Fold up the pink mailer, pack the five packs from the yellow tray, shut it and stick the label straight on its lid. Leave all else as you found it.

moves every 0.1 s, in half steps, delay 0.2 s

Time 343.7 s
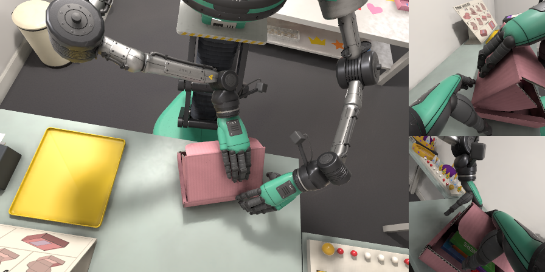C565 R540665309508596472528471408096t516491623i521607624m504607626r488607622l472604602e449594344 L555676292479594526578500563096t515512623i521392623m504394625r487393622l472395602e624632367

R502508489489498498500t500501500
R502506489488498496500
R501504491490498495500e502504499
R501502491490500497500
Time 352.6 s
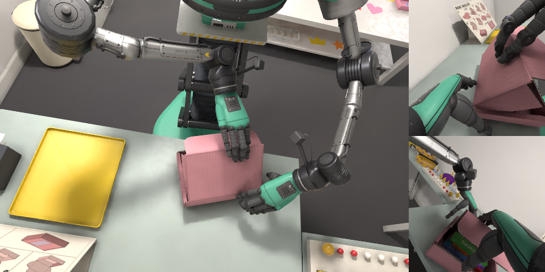C565 R538654320510594466529465411096t515488623i521605625m504607626r488607622l472604602e445591346 L555676292479594527578500562096t515512623i521396625m504394625r487393622l472395602e624632367

R501468502
Li500496498
Li500498499
Li500499500
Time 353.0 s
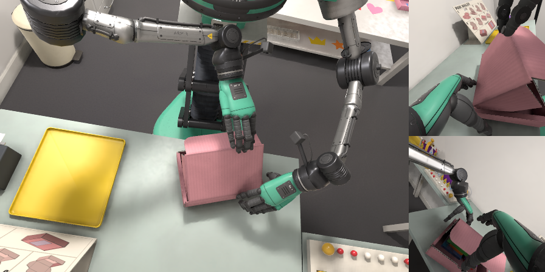C565 R538643322508596473529472409096t515488623i521605625m504607626r488607622l472604602e443584346 L555676292479594527578500562096t515512623i521395625m504394625r487393622l472395602e624632367

R501500497503500501500t500502501i500497501m500497500r500497500l500498501
R500498489508498503500t500508501i500491501m500491500r500492500l500494503
R501496480512498504500t500511501i500488501m500488500r500488500l500492504
R501494474515498505500t499512501i500490500m500489500r500488500
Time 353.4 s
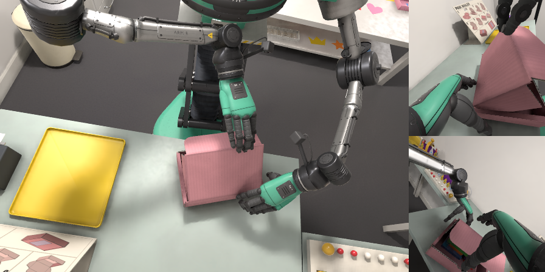C565 R538643322508596474529473408096t515489623i521604625m504606626r488606622l472604603e443584346 L555676292479594526578500562096t515512623i521395624m504394625r487393622l472395602e624632367

R502494471517498506500t499512500i500491499m500489500r500488500l500495502
R502494471519496506500t500511500i500491500m500488500r500488500l500493503
R502494471519496506500t500510500i500490500m500488500r500488500l500488503
R502496471517498506500t500506500i500495500m500493500r500494500
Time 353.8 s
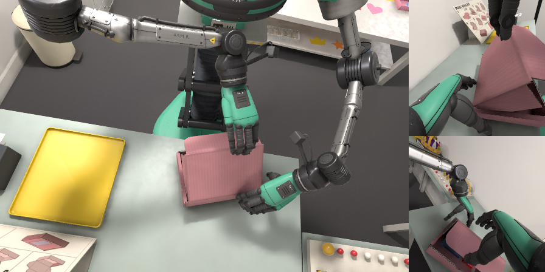C565 R538642317504599484532483407073t515503625i521590626m504592626r488591622l472595607e443582346 L555676292479594526578500562096t515512623i521394624m504394625r487393622l472395602e624632367

R502500476515498507500t500511499i500495499m500498499r500496500l501492500
R499514492512498504500t500499500i500498500m500498500r500498500l500500499e506496498
R497528510504498500500t500503500i500496500m500496500r500497500l500496500e500504500
R494534519497500499500t501512499i500493500m500495500l500497500
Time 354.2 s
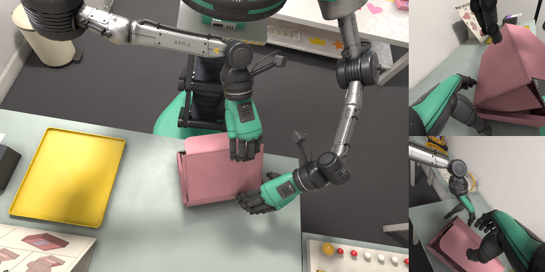C565 R538642312500600497534497406052t515514625i521580625m504581625r488581622l472583610e445580345 L555676292479594526578500562096t515512623i521394624m504394625r487393622l472395602e624632367

R495534521492500497500t502531492i500484497m500492498
R497524514490500495500t500502500i500499500m500499500r500499500
R497516510488500496500t499489502i500505501
R498512507485500495500i500510501m500503501
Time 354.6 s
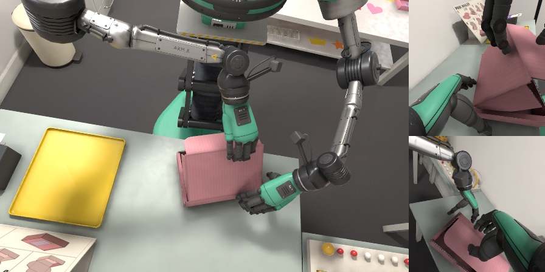C565 R538648315501600497535497406031t516528623i521571625m504575625r488578622l472579609e444582345 L555676292479594527578500562096t515512623i521394624m504394625r487393622l472395602e624632367

R498512507485500495500t500492501
R498512507485500495500i500501500
R496512506485500495500
R498512505487500494500
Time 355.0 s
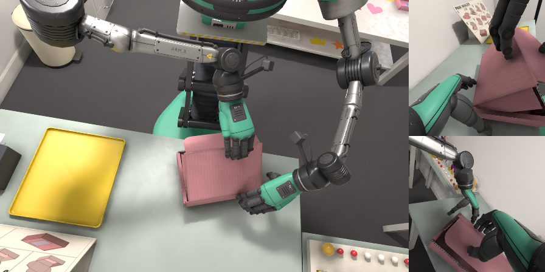C565 R538651316504599488535487407044t515518625i521577625m504576625r488577622l473579609e443585346 L555676292479594526578500562096t515512623i521394624m504394625r487393622l472395602e624632367

R498512505487500494500t500499500
R498512505485500495500
R498512505485500495500t500500499e499514503
R499512503485500495500e501512502
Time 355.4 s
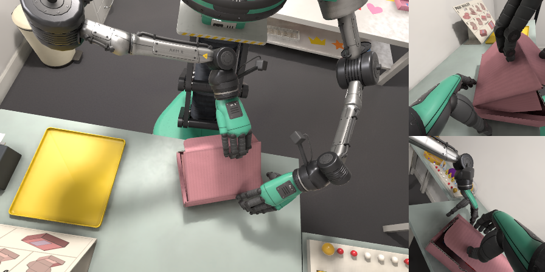C565 R537653317508597478534477409045t515516625i521577626m504577625r488577622l473579609e442589347 L555676292479594526578500562096t515512623i521394624m504394625r487393622l472395602e624632367

R499510503485500495500
R499510503485500495500t499501500
R498510501487500494500
R500510500487500494500
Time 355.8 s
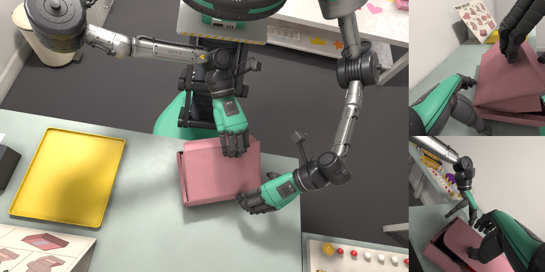C565 R537655317511594468533466412046t515516624i521577626m504577625r488577622l473579609e441592347 L555676292479594526578500562096t515512623i521394624m504394625r487393622l472395602e624632367

R500510500485500495500t499502500
R500510500485500495500
R499514498485500495500
R499522492488500496500
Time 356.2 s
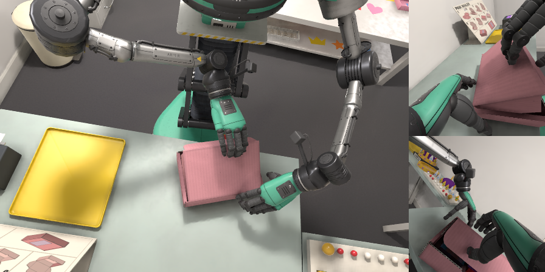C565 R537656317515590459531456416046t515516624i521577626m504577625r488577622l473579609e441596348 L555676292479594526578500562096t515512623i521394624m504394625r487393622l472395602e624632367

R501528485488500496500e508518499
R502526482497500499500t500502501
R504518481505500502500
R503510486 Li501502501
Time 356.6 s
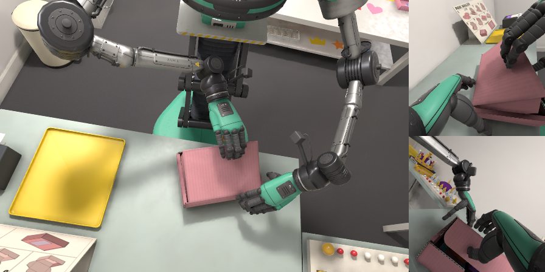C565 R537660316518585451530448420046t515516624i521577626m504577625r488577622l473579609e442600349 L555676292479594526578500563096t515512623i520393624m504394625r487393622l472395602e624632367

Rt500504500
Rt500505500 Li502503501
Rt500505499
R499500498500500500500t500506499 Li502504501
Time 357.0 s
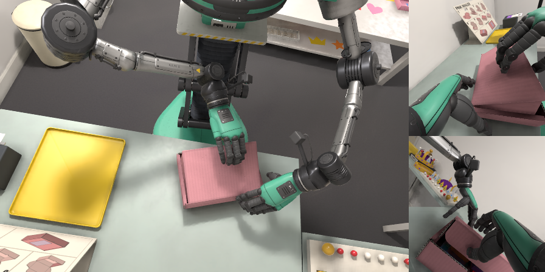C565 R538663313517587453530450419047t515514625i521577626m504577625r488577622l473579609e443600348 L555676292479594526578500563096t515512623i520392623m504394625r487393622l472395602e624632367

R501504497505500502500
R501508497510500503500 Li503504502
R501512497512500504500
R500518500510500505500
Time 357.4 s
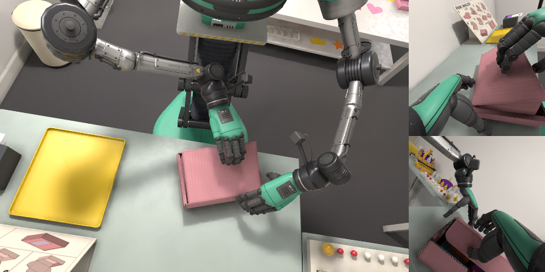C565 R538664314516588455531452418045t515516624i521577626m504577625r488577622l473579609e443600348 L555676292479594526578500563096t515512623i520393623m504394625r487393622l472395602e624632367

R500524506508500503500t500504500 Li503505501
R498528511505500502500e506508500
R497520510 Li503505501
Ri500499500
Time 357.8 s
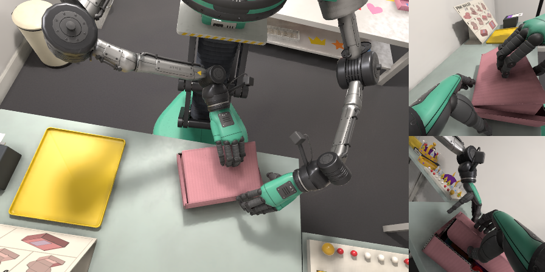C565 R538667314514591461532458415046t515516624i521577625m504577625r488577622l473579609e444600348 L555676292479594526578500563096t515512623i521393624m504394625r487393622l472395602e624632367

hold
R500504500 Li502506502
Rt500503499i500502500m500501500r500503500l500503500 Li502508503
R499504503504500500500t500498500i500507500m500506500r500507500l500508500 Li501510503
R499504503507500502500t500496500i500508500m500507500r500507500l500507500 Li501511503
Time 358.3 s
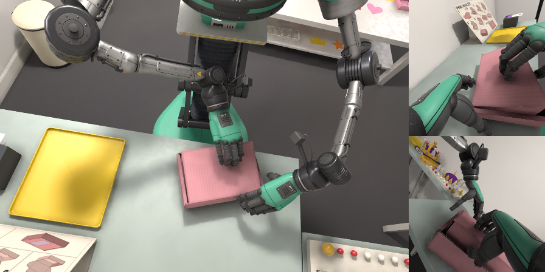C565 R537669315514591461532459415047t515516625i521578626m504579625r488578622l473579609e444601348 L555676292479594526578500563096t515512623i521395624m504394625r487393622l472395602e624632367

R499502503508500503500t499495500i500507500m500506500 Li501509502
R499502503508500503500t499495500i500502500m500502500 Li501507502
R500502504508500503500t499495500i500499500m500499500
R499502503508500503500t499495500 Li501506501
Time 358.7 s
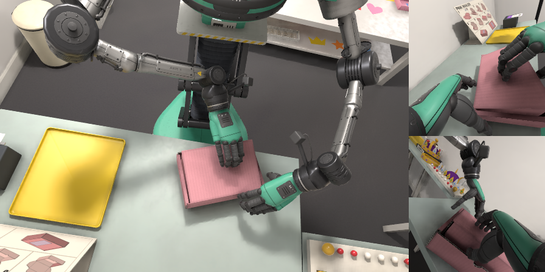C565 R537669316513593465533463413058t515513624i521586626m504586625r488585622l472587609e444600348 L555676292479594526578500563096t515512623i521401626m504394625r487393622l472395602e624632367

R501500502510500505500t499495500
R500500500513500506500t500495500i500499500 Li500502500
R500500500515500505500t500496500
R501502502515500505500
